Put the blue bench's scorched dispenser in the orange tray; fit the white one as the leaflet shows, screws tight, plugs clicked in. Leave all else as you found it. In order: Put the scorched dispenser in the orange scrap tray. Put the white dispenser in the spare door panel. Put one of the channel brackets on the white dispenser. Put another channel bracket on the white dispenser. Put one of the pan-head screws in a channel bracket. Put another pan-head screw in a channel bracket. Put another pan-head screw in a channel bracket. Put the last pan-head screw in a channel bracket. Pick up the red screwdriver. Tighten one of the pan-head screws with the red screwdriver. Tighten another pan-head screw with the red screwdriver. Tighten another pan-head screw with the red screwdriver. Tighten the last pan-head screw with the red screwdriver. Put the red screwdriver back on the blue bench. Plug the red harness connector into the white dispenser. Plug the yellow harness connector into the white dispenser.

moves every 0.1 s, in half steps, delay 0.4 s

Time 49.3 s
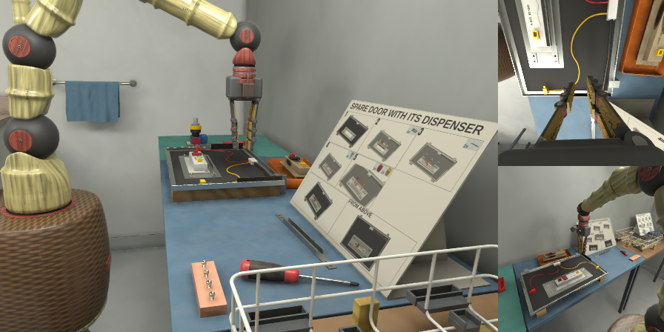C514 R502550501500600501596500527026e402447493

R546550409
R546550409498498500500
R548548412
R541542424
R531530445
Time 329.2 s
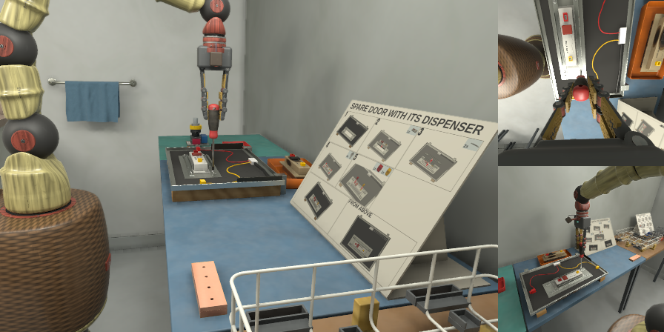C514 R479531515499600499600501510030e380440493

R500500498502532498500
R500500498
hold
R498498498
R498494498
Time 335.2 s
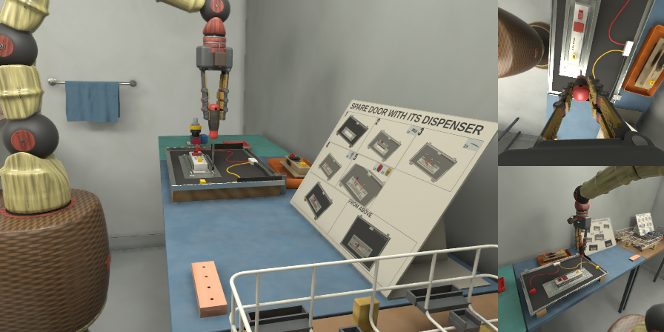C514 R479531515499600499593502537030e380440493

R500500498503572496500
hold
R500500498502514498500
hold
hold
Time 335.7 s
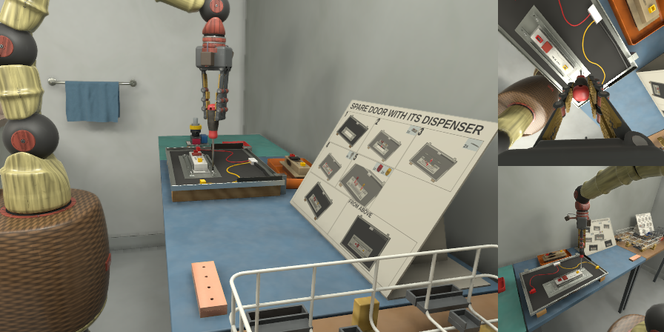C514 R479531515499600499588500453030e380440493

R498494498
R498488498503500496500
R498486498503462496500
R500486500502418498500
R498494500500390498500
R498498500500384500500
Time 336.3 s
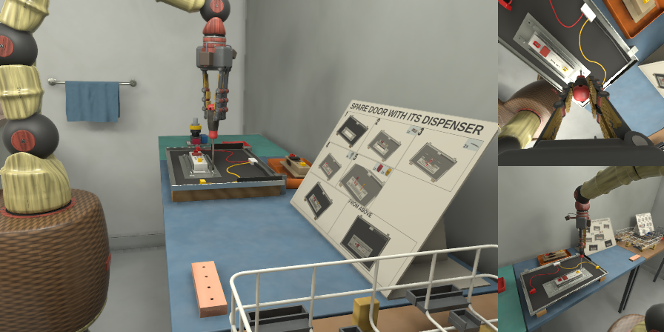C514 R479531515499600499586501449030e380440493

R498496498500384500500
R498496498500384500500
R498496498500384500500
R496496499500384500500
R496496499500384500500
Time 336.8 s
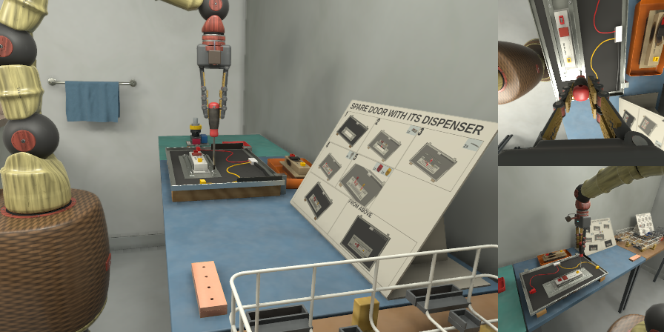C514 R479530515500600500597500524030e379440493

R496496499500384500500
R496496497500384500500
R496496497500384500500
R496496497500384500500
R496496497500384500500
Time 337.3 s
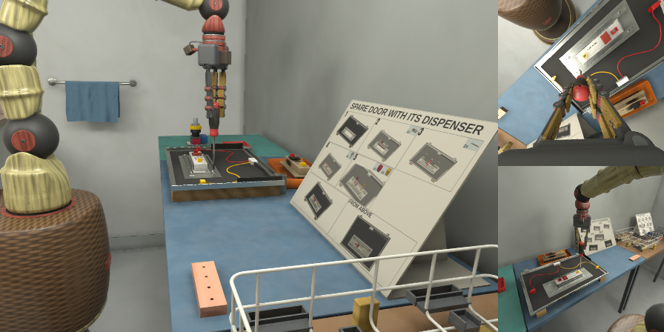C514 R479529515500600500530500595030e379440493

R498498498500384500500
R499498496500384500500
R497496495500384498500
R497496495500384498500
R497496495500384500500
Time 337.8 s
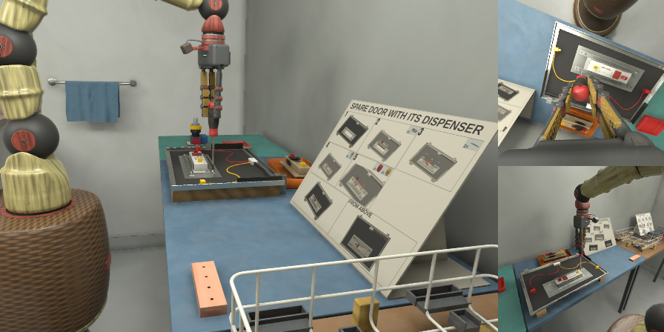C514 R479529515500600500434500575030e379440493

R499496496500384500500
R500496498500384500500
R498496498500384500500
R497496495500384500500
R499498496500392500500
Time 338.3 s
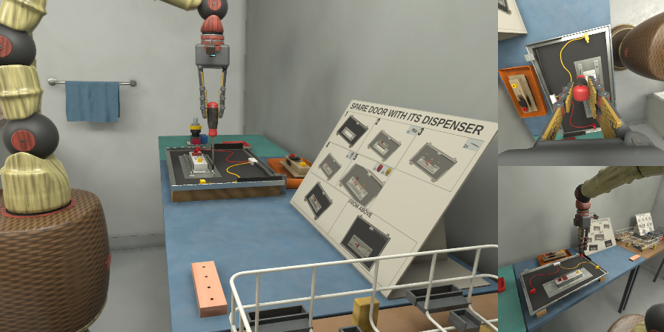C514 R478529515500600500402500482030e378440493

R499504496500430500500
R498508498500478500500
R498506498500540498500
R496500499502588498500
R496500499502612498500
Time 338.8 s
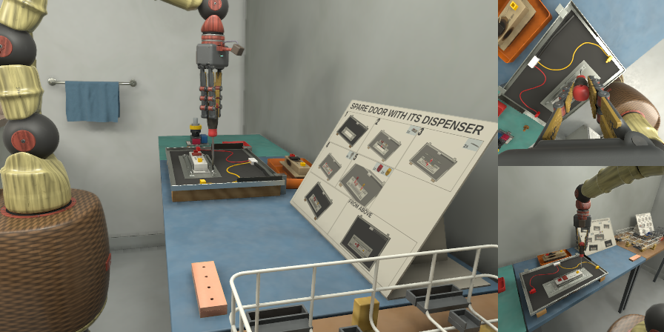C514 R479530514500600500460500408030e378440493

R498500500502612500500
R500500500502580500500
hold
hold
hold
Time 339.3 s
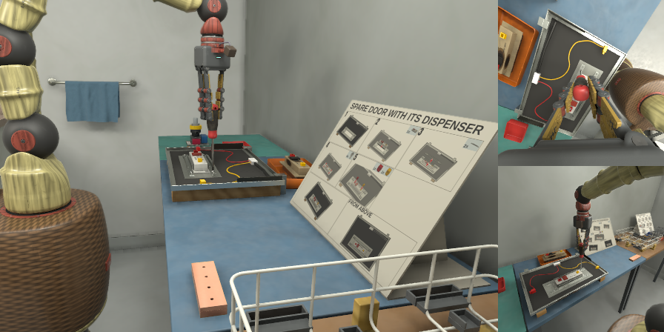C514 R478531515500600499420500440030e378440493

R500482492502512498500
R506464479504518499500
R522448447504532499500
R539430414502548498500
R551412394499556494500
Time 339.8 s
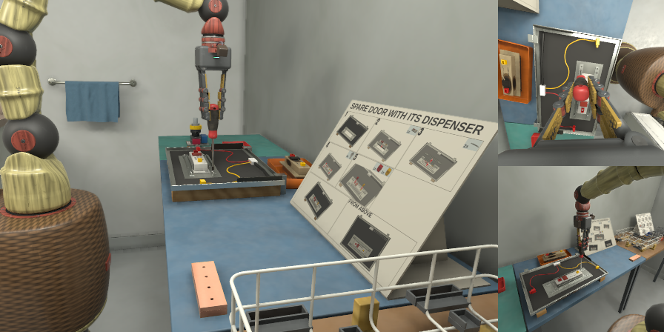C514 R479531515500600499409499459030e379440493

R552410388499554494500
R549456395502548500500
R556466399502548500500
R555476395502548498500
R550484391503550496500
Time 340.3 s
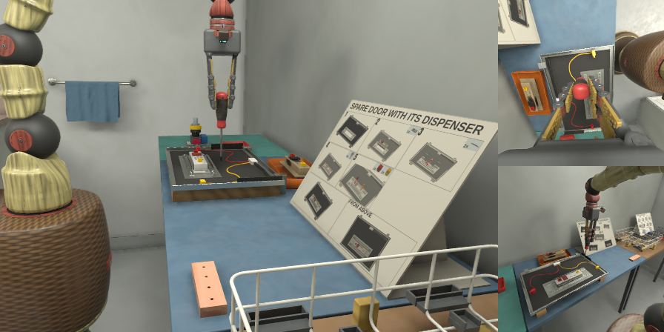C514 R486520498500600504401501489030e381440490

R548490391503550496500
R550494392503550496500
R552498392503550496500
R552498392503550496500
R549498393503550494500
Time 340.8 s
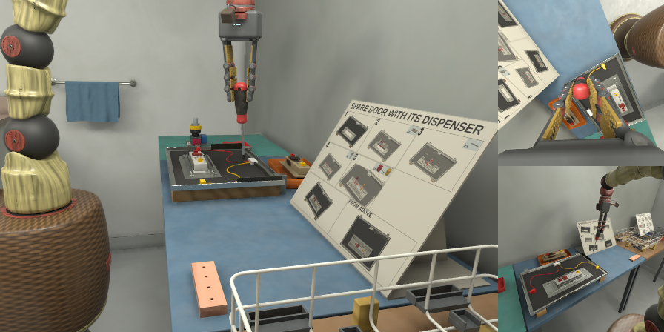C514 R500514472503600507405500531030e394442484

R549496393503550494500
R549496393501550496500
R551498396501548496500
R550506398503548496500
R549514397503548494500
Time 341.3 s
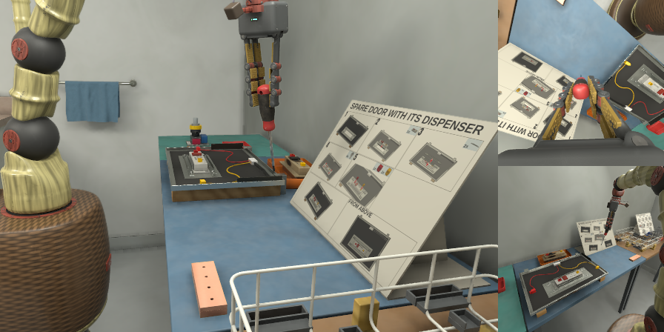C514 R514514444509599509428500569030e407448474

R546530401501548494500
R545546407499546494500
R544556413499544494500
R543560413499544494500
R542560412499542494500
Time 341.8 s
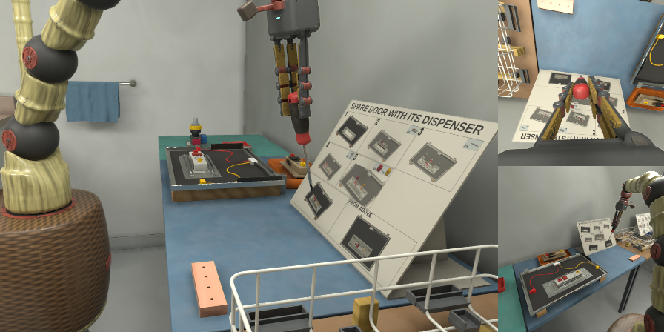C514 R527516417514599507463499593030e422458460

R539560416499540496500
R528560440499530496500
R514556468498518498500
R502530492
R498506502
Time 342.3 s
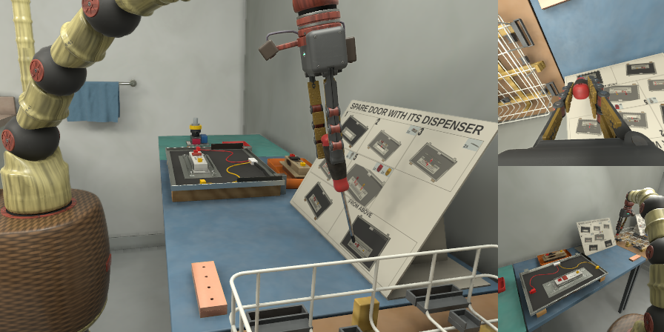C514 R539532393519598501501499600030e434473447

hold
hold
hold
hold
R495494505
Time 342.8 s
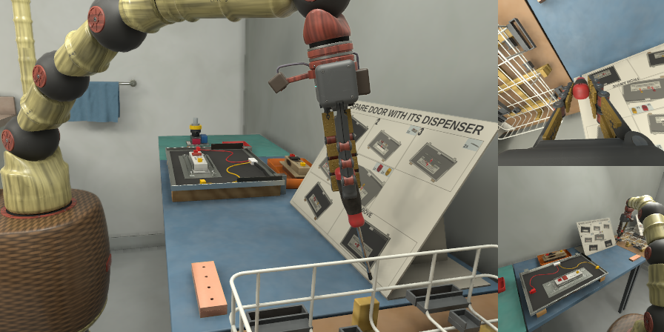C514 R542541387520598498512499599030e438480443

R495492507
R495492507
hold
hold
R498504502
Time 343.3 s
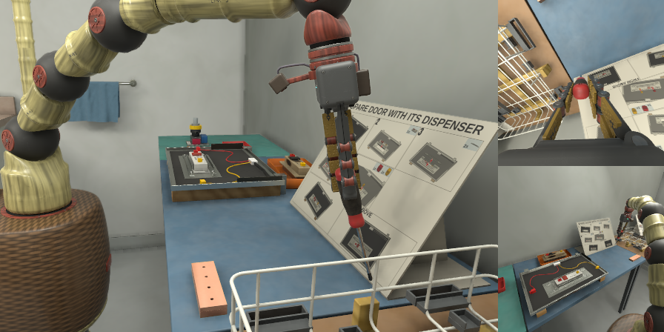C514 R542542387520598498512499599030e438480443

R495512503
R495514503
R493510503
R483506505
R470506506
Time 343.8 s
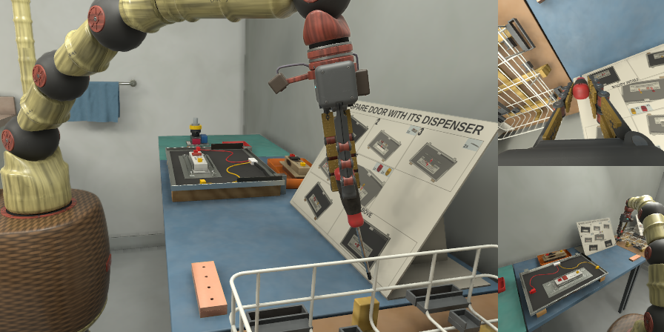C514 R542542387520598498512499599030e438480443

R458508506
R450516507
R444526507
R441536509
R441544509
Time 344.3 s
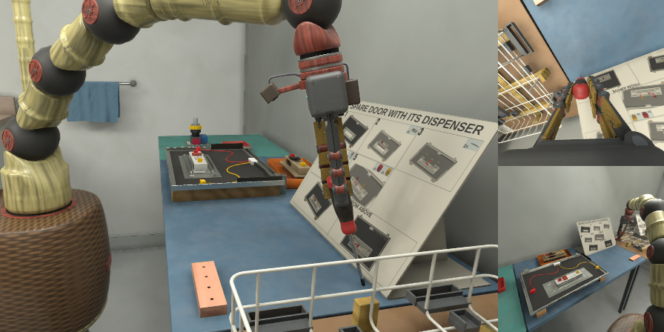C514 R539545388522598498512500599030e435476444

R441552509500500508500
R446558508
R451562509
R458558508
R462558509
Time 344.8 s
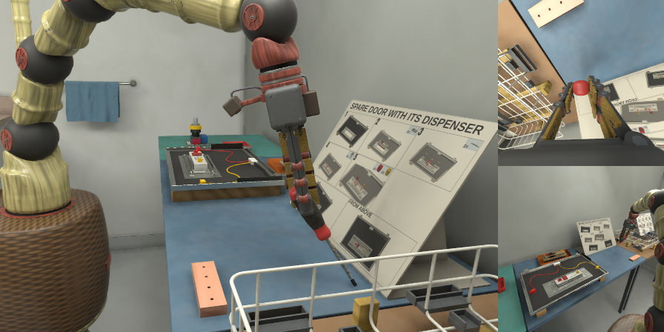C514 R525551389524597498512499599031e424466448

R468556508
R472552507
R479548504
R483544505
R487538506
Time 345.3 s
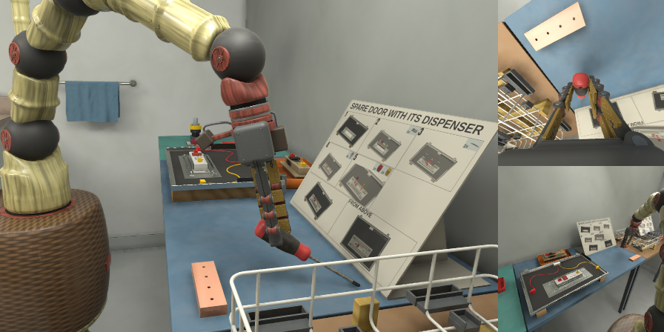C514 R515565390524597497513500599031e418463450

R491530504
R493526505
R495522505
R495514505
hold
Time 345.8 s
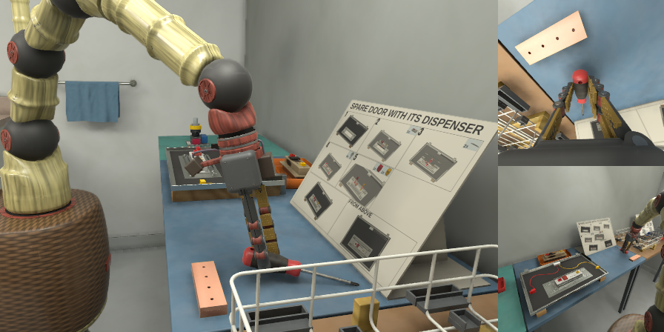C514 R511575391524597497513500599031e417464449

hold
R497506504502498509514
hold
hold
R497504506
hold
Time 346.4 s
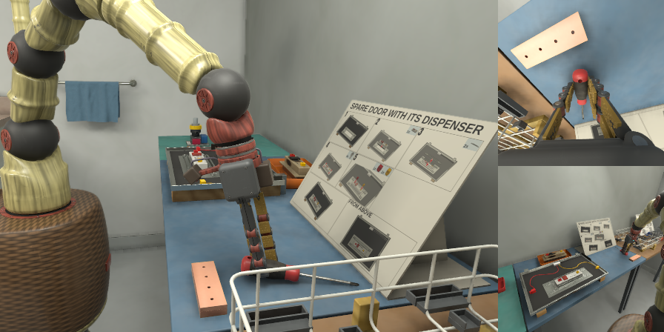C514 R511578391524597497513500599030e417465448

hold
R498490502
R498462502
R498438502
R498444502
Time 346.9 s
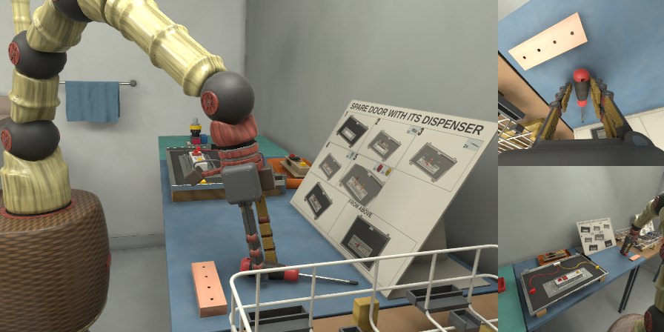C514 R511579391521598498512500599044e419466448

hold
hold
hold
hold
hold
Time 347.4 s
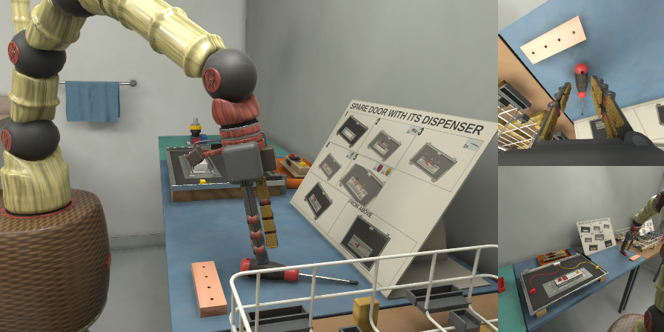C514 R511570391521598498512500599044e417464449

R491490527500492498483
R483484556501484496500
R475476587502476492500
R472472603502472490500
R468472610504468491500
